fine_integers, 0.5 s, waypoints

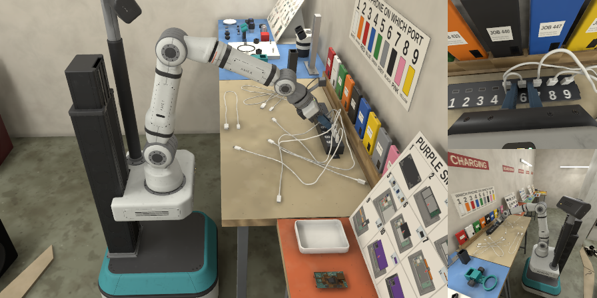R 653 -43 50, 71 -1 -71, -1 -100 1, 21. Base. Camera 280 -1175 772, 1 81 -59, 100 -2 -1
65281,-4281,4970,28944,-57,11971,2066,0,0,0

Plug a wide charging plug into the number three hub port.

62890,-3898,7544,28854,446,11882,2063,5,-1,1
